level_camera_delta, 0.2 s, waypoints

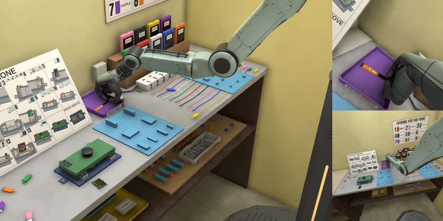R -227 872 1482, -2 100 3, -83 -3 56, 5, tips 22 39 129, 24 71 131, 8 54 76, -14 52 67. Camera 874, 1 52 85, 100 -1 0

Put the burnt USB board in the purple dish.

R500499500500500500501t500499500i500500500m500499500r500500500
